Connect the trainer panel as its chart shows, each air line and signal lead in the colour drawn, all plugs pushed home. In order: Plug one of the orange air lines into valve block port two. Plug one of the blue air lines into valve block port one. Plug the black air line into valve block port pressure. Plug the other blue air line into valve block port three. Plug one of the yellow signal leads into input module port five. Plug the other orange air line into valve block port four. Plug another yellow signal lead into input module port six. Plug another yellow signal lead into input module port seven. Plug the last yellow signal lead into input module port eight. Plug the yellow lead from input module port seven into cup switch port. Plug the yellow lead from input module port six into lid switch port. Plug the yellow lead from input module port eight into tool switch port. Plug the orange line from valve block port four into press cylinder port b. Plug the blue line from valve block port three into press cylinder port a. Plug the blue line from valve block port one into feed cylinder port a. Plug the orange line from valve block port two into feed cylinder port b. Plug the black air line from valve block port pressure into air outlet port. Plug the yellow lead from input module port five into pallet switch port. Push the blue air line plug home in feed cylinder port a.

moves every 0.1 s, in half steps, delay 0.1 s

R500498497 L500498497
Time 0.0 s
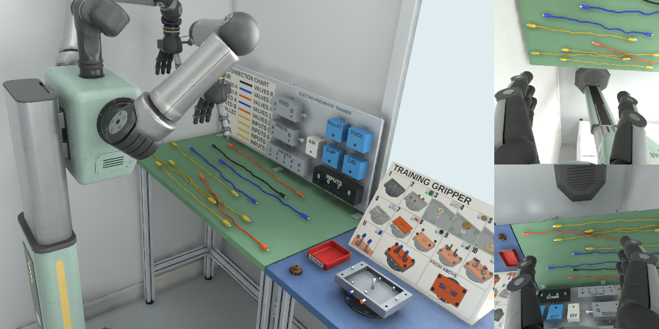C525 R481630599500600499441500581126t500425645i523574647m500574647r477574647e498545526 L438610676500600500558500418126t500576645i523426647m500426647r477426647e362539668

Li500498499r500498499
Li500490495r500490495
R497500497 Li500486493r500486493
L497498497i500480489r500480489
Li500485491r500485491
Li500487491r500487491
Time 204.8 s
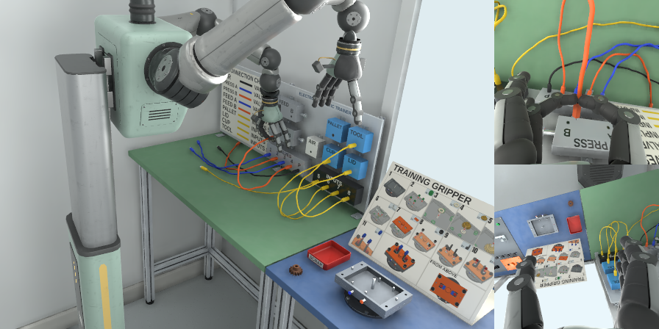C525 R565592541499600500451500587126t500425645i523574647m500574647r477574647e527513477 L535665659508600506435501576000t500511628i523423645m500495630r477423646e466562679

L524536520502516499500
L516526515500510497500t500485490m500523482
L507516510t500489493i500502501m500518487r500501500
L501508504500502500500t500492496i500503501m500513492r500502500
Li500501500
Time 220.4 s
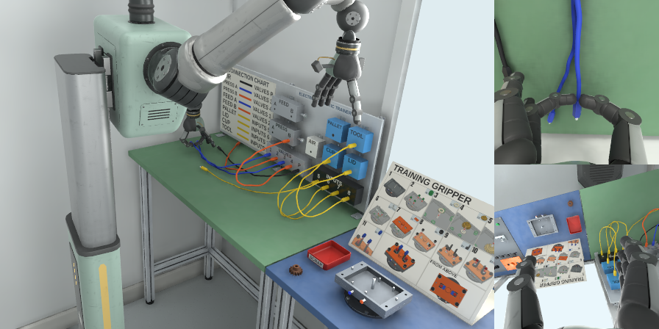C525 R565592542499600500451500587126t500425645i523574647m500574647r477574647e527513478 L454703728503600509412507454002t500512628i523417642m500493630r477421645e402580698

Li500485490r500484491
Li500487490r500485490
Li500492493r500486490
hold
hold
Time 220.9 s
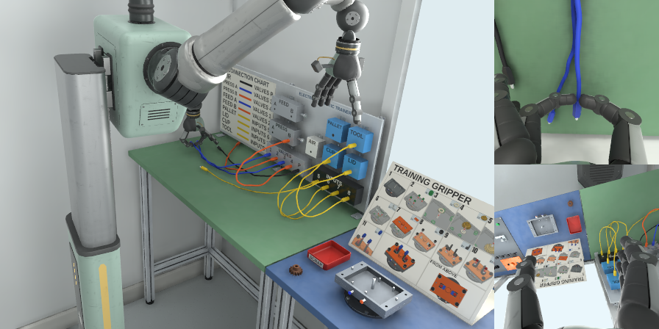C525 R565591542499600500451500587126t500425645i523574647m500574647r477574647e527513478 L454703728503600509412507454002t500512628i523398630m500493630r477400631e402580698

hold
hold
hold
L497490482500504500500
L494482468502508499500
L489470444502514499500
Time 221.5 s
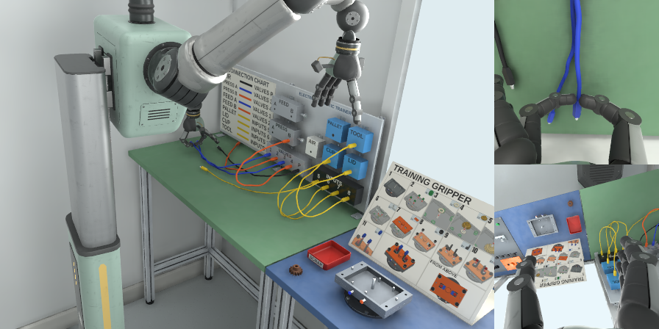C525 R565592542499600500451500587126t500425645i523574647m500574647r477574647e527513478 L454702725503600509411507455002t500512628i523397628m500493630r477397629e400578698

L486458423500520500500
L495450415500524500500
L508446415500528500500
L527442421499534498500
L541440428499538498500
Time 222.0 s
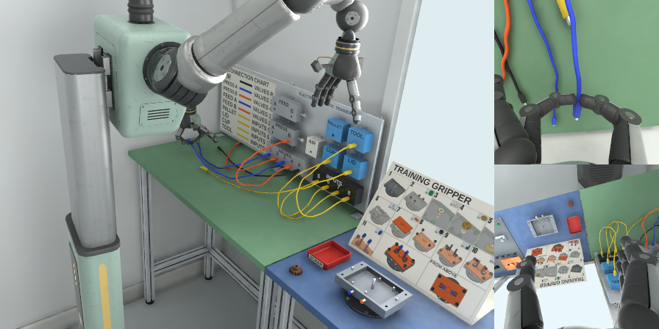C525 R565591541499600500451500587126t500425645i523574647m500574647r477574647e527513478 L454690705506599509403508477002t500512628i523397628m500493630r477397629e389574697

L549436432502538499500e525484507
L553436434502540499500e539480509
L558438438500540500500
L563444444500538500500
L576450455499538498500
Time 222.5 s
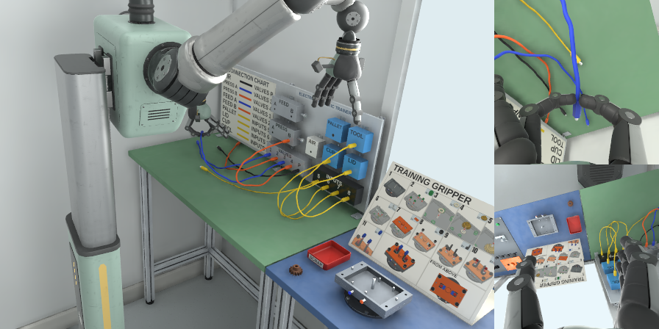C525 R565592541499600500451500587126t500425645i523574647m500574647r477574647e527513478 L469673687510599507401509514002t500512628i523397628m500493630r477397629e398570699

L586456465499540498500
L592462473499540498500
L592468477499540498500
L597478487500538497500
L601488493500538497500e598484485
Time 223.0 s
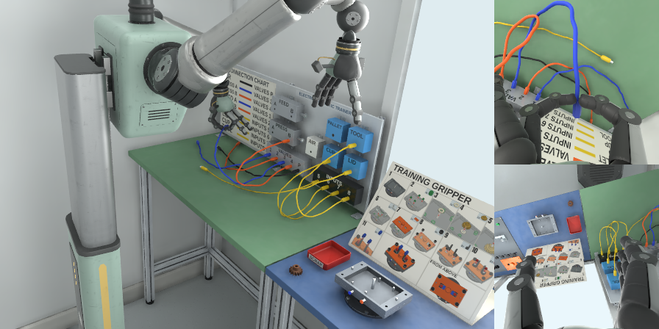C525 R565592542499600500451500587126t500425645i523574647m500574647r477574647e527513478 L494663679513599502414511550002t500513628i523397628m500492630r477397629e421566699

L599498497499538498500
L598502503500538497500
L581512505500532497500
L561522510500524497500
L541532515500518497500
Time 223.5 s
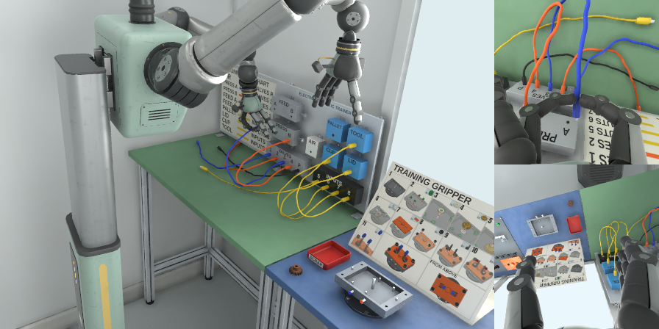C525 R565592541499600500451500587126t500425645i523574647m500574647r477574647e527513478 L520664679514599497435512575002t500513628i523397628m500492630r477397629e443566693

L527536517499512498500
L516528515499508498500
L509516509502504499500
L502506503502502499500
hold
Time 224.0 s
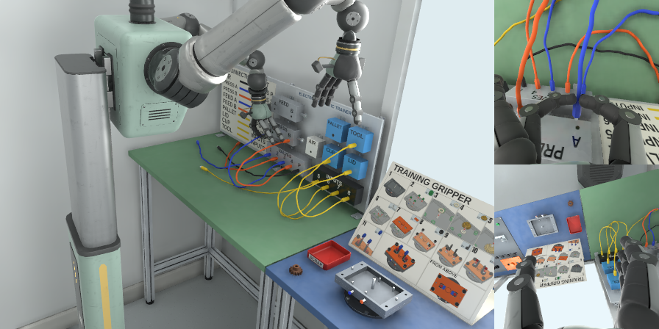C525 R565592541499600500451500587126t500425645i523574647m500574647r477574647e527513478 L526672683515599495443512581002t500513628i523397628m500492630r477397629e448569691

hold
hold
hold
hold
L497500500
hold
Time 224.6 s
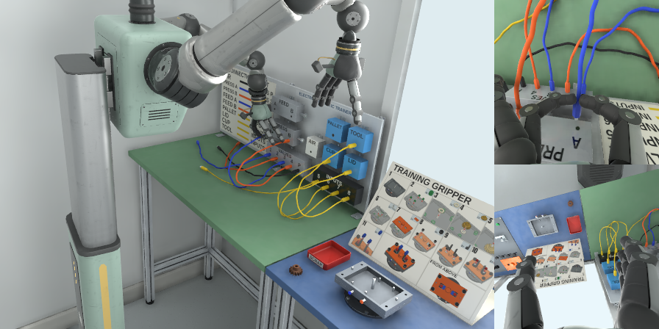C525 R565592541499600500451500587126t500425645i523574647m500574647r477574647e527513478 L526672683515599495443512581002t500513628i523397628m500492630r477397629e448569691

hold
hold
L501492504
L504486509
L505486511
L507490510
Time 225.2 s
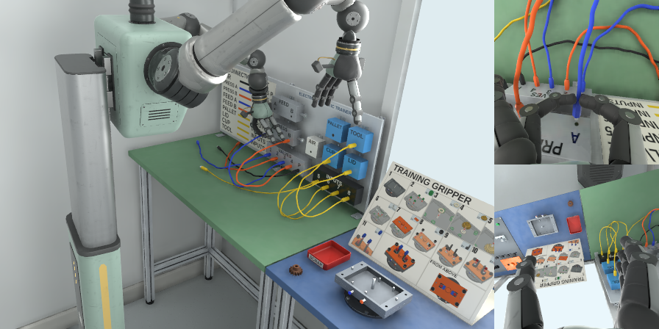C525 R565592541499600500451500587126t500425645i523574647m500574647r477574647e527513478 L527670685515599495443513581002t500513628i523397628m500492630r477397629e448569691

L509498509
L508502507
L505500506
L505496504
L505494504503500498500
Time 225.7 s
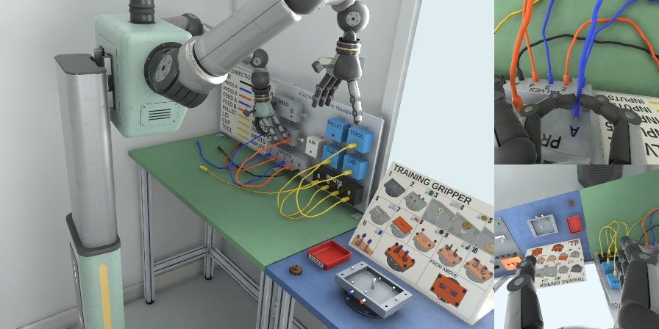C525 R565592541499600500451500587126t500425645i523574647m500574647r477574647e527513478 L529670687515599495443512581002t500513628i523397628m500492630r477397629e450569690

L505492504504500495500
hold
hold
hold
L508496504502498496500
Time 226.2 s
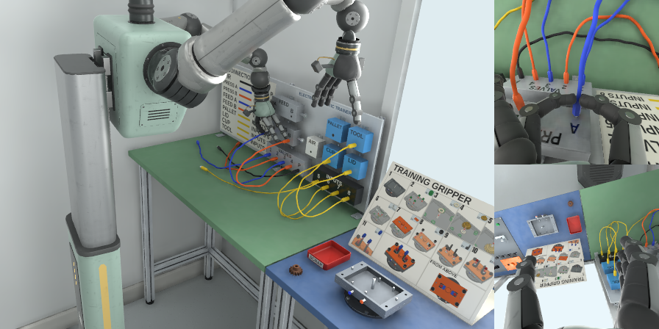C525 R565592541499600500451500587126t500425645i523574647m500574647r477574647e527513478 L530670687517599497443512581003t500513628i523397628m500492631r477397629e449569691

L512496506505498494500
L513496508e510494497
L514494509502500496500
L514494509
L514494509
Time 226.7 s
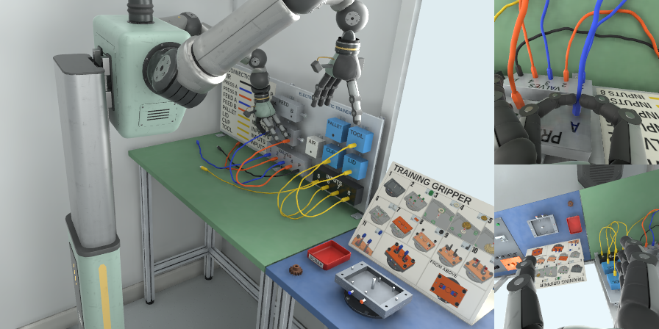C525 R565591541499600500451500587126t500425645i523574647m500574647r477574647e527513478 L531670688519598499443512581003t500513628i523397628m500492631r477397629e450568690

L514494509
L514496509
hold
hold
hold
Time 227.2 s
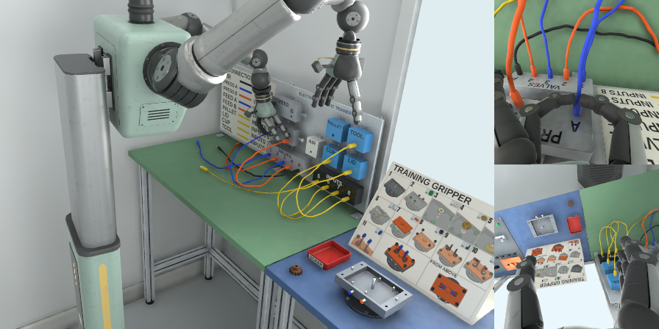C525 R565592541499600500451500587126t500425645i523574647m500574647r477574647e527513478 L532670688519598499443512581003t500513628i523397628m500492631r477397629e450568690

hold
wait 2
L506494505t500500501i500500501m500498500r500501501
L505496504t500504501m500492500
L501494502t500508501m500488499
L495492496t500509500i500501501m500488499
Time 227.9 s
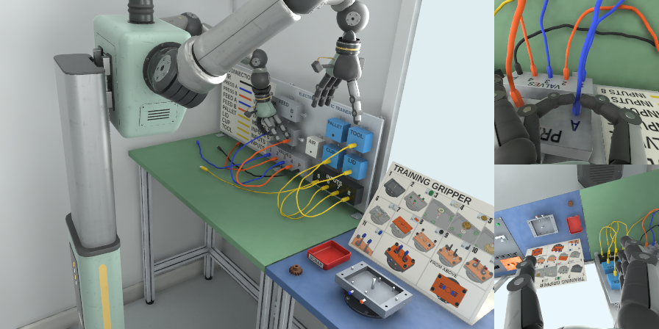C525 R565592541499600500451500587126t500425645i523574647m500574647r477574647e527513478 L532670689519598499443512581009t500515629i523396628m500488631r477397629e450568690

L488480494m500494500
L482466493t500502500m500500501
L472456488500498500500t500499500
L461454481500496500500
L443466470500494500500m500501500
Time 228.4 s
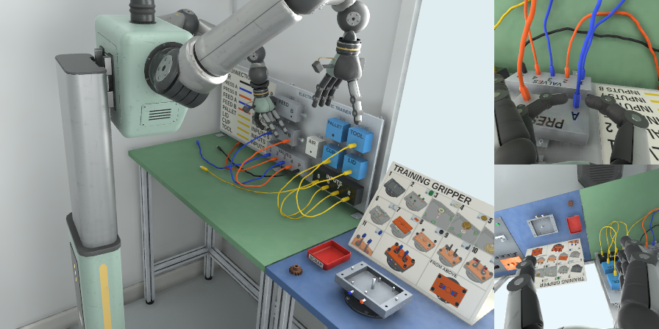C525 R565592541499600500451500587126t500425645i523574647m500574647r477574647e527513477 L526661686520598500442512580021t500520629i523397629m500481631r477398629e443564693

L428480463498490501500
L421490481500484503500e443492517
L424496511500476503500
L429504545498470504500
L432510569498468504500
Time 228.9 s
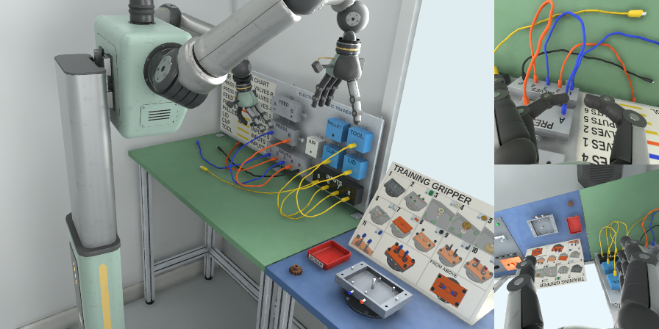C525 R565592541499600500451500587126t500425645i523574647m500574647r477574647e527514478 L509658684519598502430512571021t500520629i523397629m500482631r477398629e425563698

L435520580498466504500
L436530579498464501500
L437538576498464501500e455514503
L438544575498464504500e468512504
L439546576498462504500e478516501
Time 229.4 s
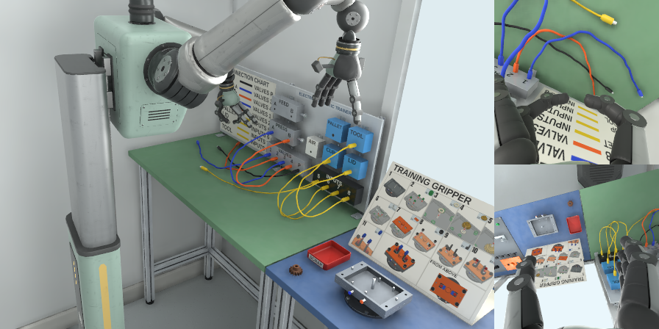C525 R565592542499600500451500587126t500425645i523574647m500574647r477574647e527514478 L491667707515599506410511543021t500520629i523397629m500482631r477398629e411567700

L439546576500462503500
L438546578498464501500
L439544576498464501500
L438544575500464503500
L439546576500464503500
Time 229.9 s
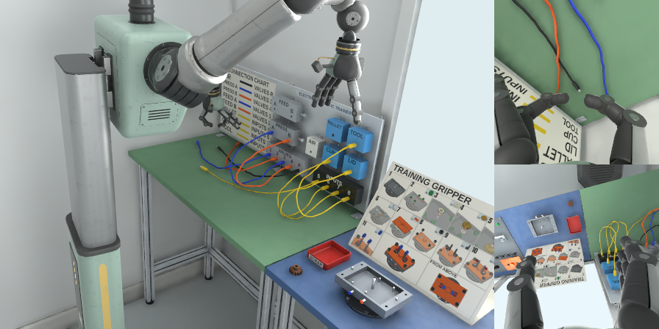C525 R565592542499600500451500587126t500425645i523574647m500574647r477574647e527514478 L472681731509599508401509505021t500520629i523397629m500482631r477398629e406573699

L441548575498464501500
L445548567498466501500e522524499
L456552552501472502500e532522499
L473552534501482502500e534530495
L488542514500490500500e526530496
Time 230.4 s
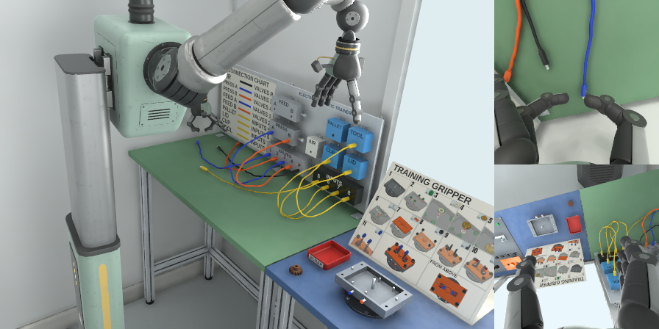C525 R565592542499600500451500587126t500425645i523574647m500574647r477574647e527514478 L460695747505600508403507479020t500520629i523397629m500482631r477398629e412580699

L496530501
L498514497
hold
hold
hold
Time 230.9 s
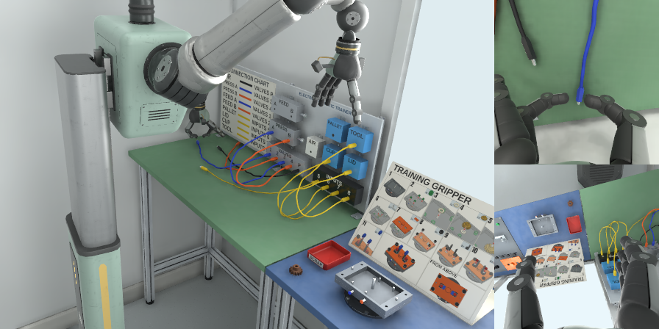C525 R565591542499600500451500587126t500425645i523574647m500574647r477574647e527514478 L459701748505600508403507476020t500520629i523397629m500482631r477398629e413583698

hold
hold
L500496497
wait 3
L496510498500502500500
L494524502500504500500
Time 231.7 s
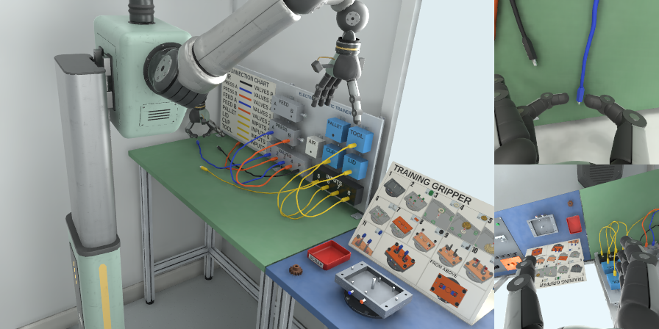C525 R565592542499600500451500587126t500425645i523574647m500574647r477574647e527514478 L459701748505600508403507476020t500520629i523397629m500482631r477398629e414583698

L492532503500504500500
L490532503500504500500
L496528501
L497522500
L499516496
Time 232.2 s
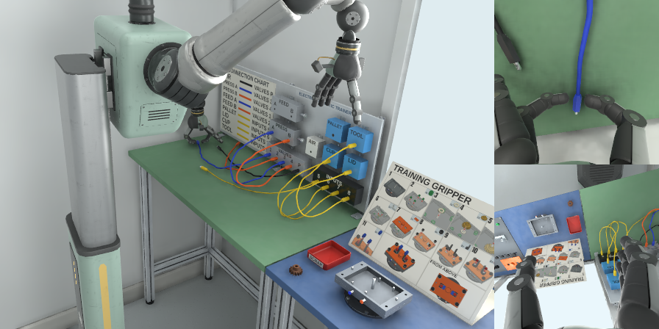C525 R565592542499600500451500587126t500425645i523574647m500574647r477574647e527514478 L458710749505600507402507479020t500520629i523397629m500482631r477398629e418589697

L499510496
hold
Lt500501502
L500506497
Lt500501503
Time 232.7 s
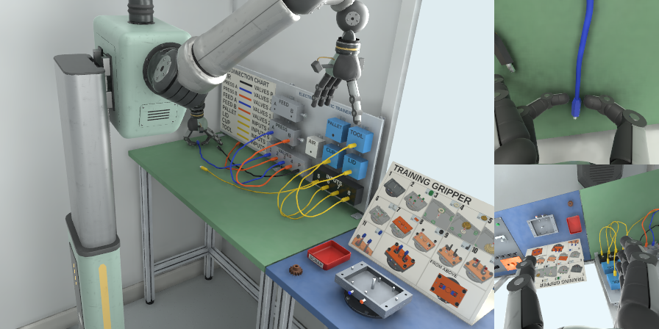C525 R565592541499600500451500587126t500425645i523574647m500574647r477574647e527514478 L457711749505600508403507479019t500519627i523397629m500482631r477398629e419590697

Lt500501502m500502500
Lt500497502m500505500
hold
Lm500505500
Lt500497501m500505500
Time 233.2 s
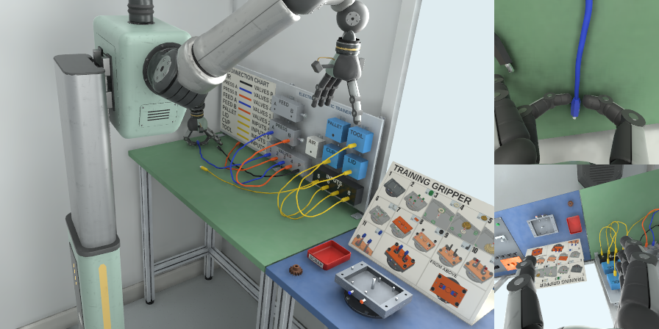C525 R565592541499600500451500587126t500425645i523574647m500574647r477574647e527514478 L457711749505600508403506479012t500517627i523397629m500486630r477398629e419590697

Lm500505500
Lm500505500
Lt500500502m500504501
Lt500497499i500502502m500508496r500502502
Lt500491495i500505504m500516489r500505504
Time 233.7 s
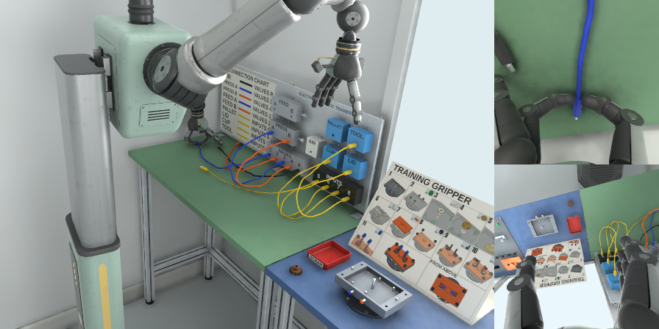C525 R565592541499600500451500587126t500425645i523574647m500574647r477574647e527514478 L457711749505600508403507479006t500515627i523397629m500492630r477398630e419590697

Lt500486491i500506505m500522482r500506505
Lt500485492i500506505m500522483r500506505
Lt500486494i500506505m500522485r500506505
L502500496i500506505r500506505
L502498496i500506505r500506505
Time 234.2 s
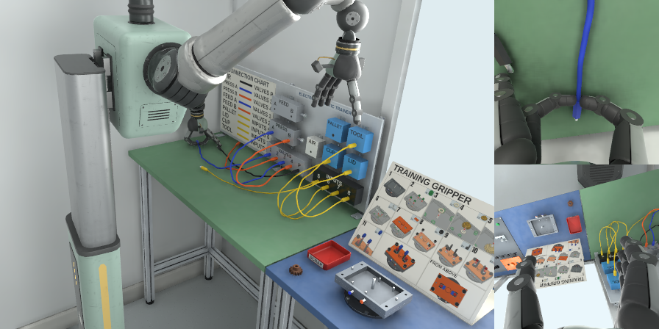C525 R565592541499600500451500587126t500425645i523574647m500574647r477574647e527514478 L457711749505600508403507479002t500513626i523404635m500493629r477406637e418590697

L500484497t500486493i500507505m500523484
L498468497
L498458497i500504503m500522484
L499458496t500490495i500505503m500518489r500501500
L498474497t500493498m500513493r500501500
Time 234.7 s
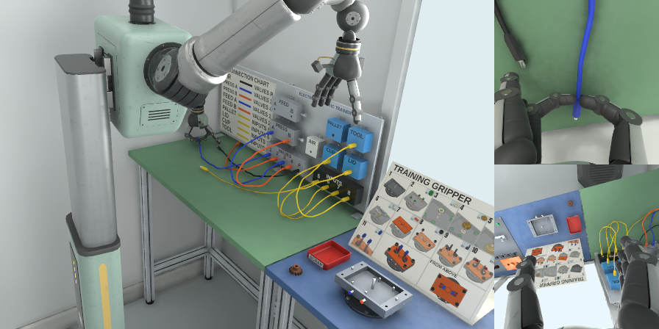C525 R565591542499600500451500587126t500425645i523574647m500574647r477574647e527514478 L458704749506600508403507479002t500513627i523411640m500493630r477413641e414585698

L499490498i500502501m500512493r500499499
Li500502501m500513492
Lt500492496i500502501
L499496496
L500484490501504502500i500503501
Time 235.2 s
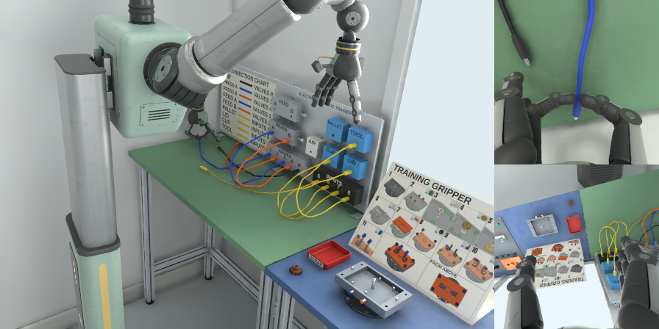C525 R565592542499600500451500587126t500425645i523574647m500574647r477574647e527514478 L458703749505600508402507479003t500513628i523415642m500492631r477417644e414585698

L503466483503506500500
L506442471500508500500i500503501e474460504
L506422461500512500500i500504502
L510412456500516500500t500491496i500504502m500515491r500494496
L510410453498518501500t500490495m500517489
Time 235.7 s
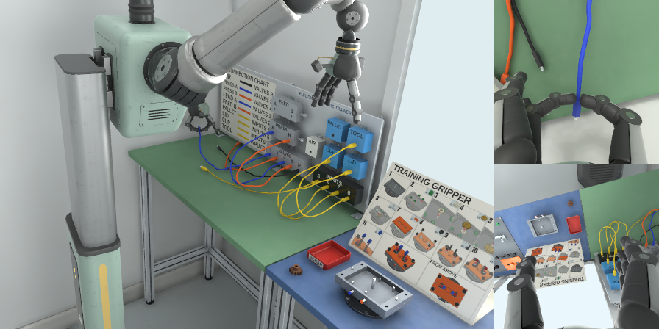C525 R565592542499600500451500587126t500425645i523574647m500574647r477574647e527514478 L460687741506599508401507489003t500513628i523421645m500492631r477417644e403574699

L516410451500518503500t500488493m500519486
L522414445500518503500t500487492m500522484r500495497
L528426437500520503500t500485491m500524482
L538436430500524503500t500484490m500526480
L543444424500526503500e517478503
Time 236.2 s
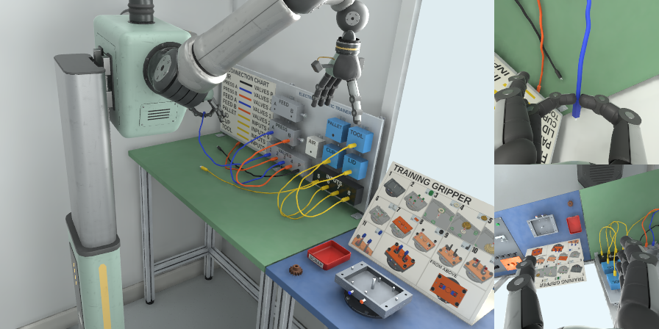C525 R565592542499600500451500587126t500425645i523574647m500574647r477574647e527513478 L467665726506600507400505508002t500512628i523422645m500493631r477412641e397568698

L548446420500528503500
L547448421500528503500
L547448419500528500500
L547448419500528500500t500486491i500501500m500524482
L547450421500526503500t500488493m500521485r500501500e554456500
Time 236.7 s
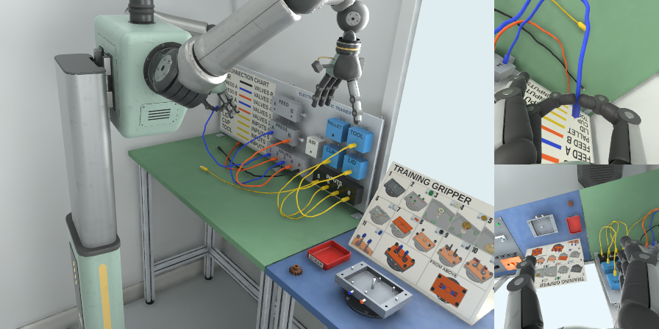C525 R565592542499600500451500587126t500425645i523574647m500574647r477574647e527514478 L480651704507600507406504535002t500512628i523422645m500493631r477411640e404563699

L548450420500526503500t500489493i500501500m500520486e564440496
L548450423501528502500t500491495i500501500m500516489e565438490
L551454428501528502500t500493496m500514491r500504502e571446485
L558460438500526503500r500506503e573456484
L573472454498526501500i500499500e586470479
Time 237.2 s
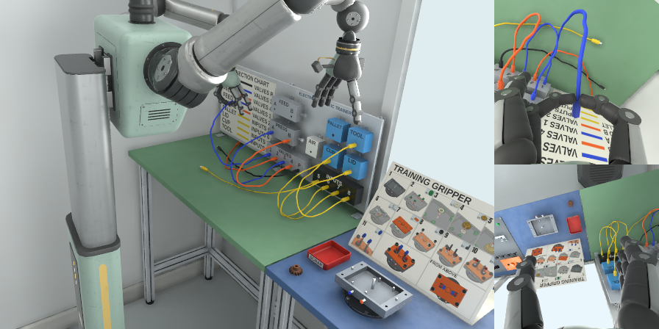C525 R565592541499600500451500587126t500425645i523574647m500574647r477574647e527514478 L495639684506600506418502558003t500513628i523424645m500492631r477416642e422548696

L586486472500528500500r500505502e590480477
L593496484500526500500e593488472
L590502494500524500500r500504502e591496468
L574514500502522499500e574506473
L556524506502516499500e556512479
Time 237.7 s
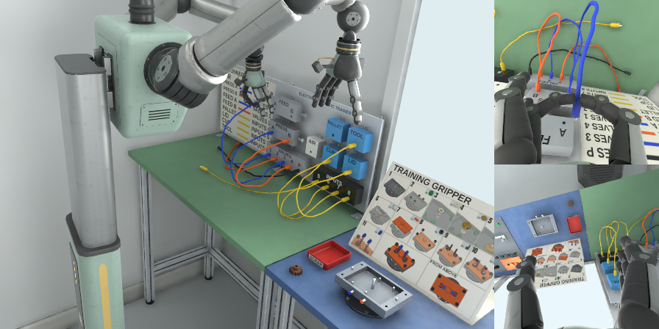C525 R565592541499600500451500587126t500425645i523574647m500574647r477574647e527513478 L519639680506600505434500576003t500513628i523423645m500492631r477422645e445545689

L537532513502512499500t500491495i500499500m500517489e541516485
L522534516502508499500t500492496m500514491
L513528515502506499500
L507518510i500501500e512520499
L504506502e507516500
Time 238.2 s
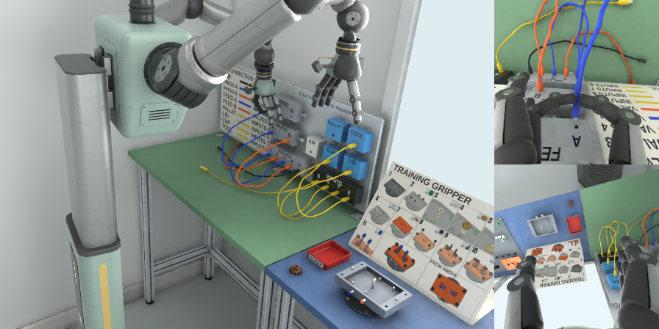C525 R565592541499600500451500587126t500425645i523574647m500574647r477574647e527513478 L527647684507600505440500580003t500513628i523423645m500492631r477423646e452550687

hold
hold
hold
hold
hold
L496500501
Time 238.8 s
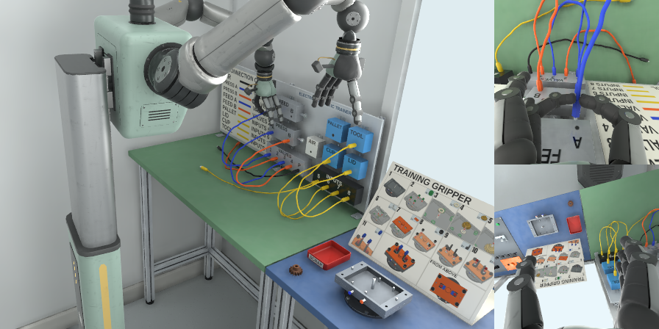C525 R565592541499600500451500587126t500425645i523574647m500574647r477574647e527514478 L527647684507600506440500580003t500513628i523423645m500492631r477423646e452550687

hold
hold
hold
L501492504
L507488510
L508488511
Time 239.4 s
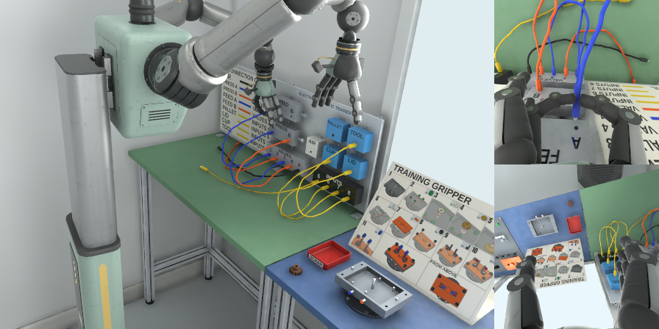C525 R565592541499600500451500587126t500425645i523574647m500574647r477574647e527514478 L527646685507600506440500580003t500513628i523423645m500492632r477423646e452550687

L508492511
L507500510
L508504507
L506500505
L505494504
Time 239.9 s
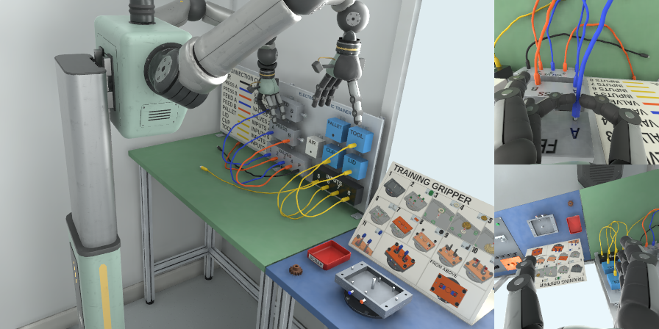C525 R565592541499600500451500587126t500425645i523574647m500574647r477574647e527514478 L530646687507600505440500580003t500513628i523423645m500492632r477423646e454550686

L507492502t500491495i500499500m500517489
L508490504499502498500t500489494m500519487
Lt500487493m500521485
Lt500486491m500523482
Lt500485490m500525480
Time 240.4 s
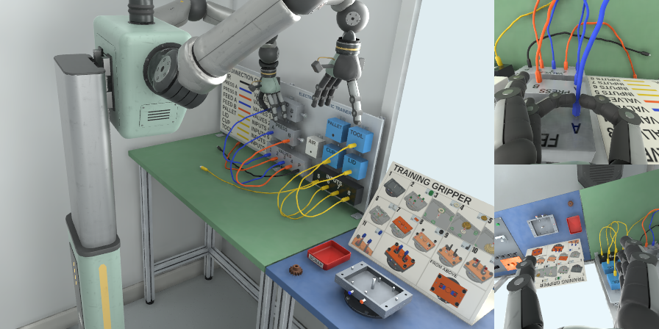C525 R565592541499600500451500587126t500425645i523574647m500574647r477574647e527514478 L530645688507600505441500581002t500512628i523422645m500492631r477423646e455550685

L504496502t500484490m500526479
hold
L508496504
L512496506
L514496509502502499500
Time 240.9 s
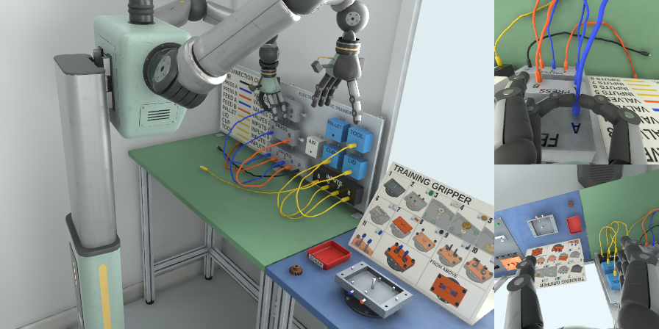C525 R565591541499600500451500587126t500425645i523574647m500574647r477574647e527514478 L531645688507600505441500581002t500512628i523422645m500492631r477423646e455550685

L515496511
hold
L514496509
L515498511
hold
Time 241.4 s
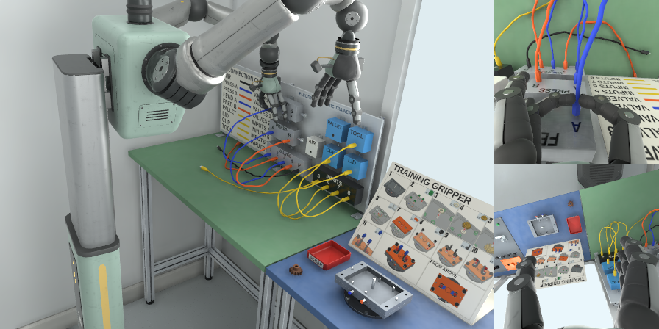C525 R564591541499600500451500587126t500425645i523574647m500574647r477574647e527514478 L531645688507600505442500581002t500512628i523422645m500492631r477423646e457551684

L512498506
hold
hold
L508496504t500487492i500498499m500524482r500497498
L507496502t500495496i500489494m500511491r500488493
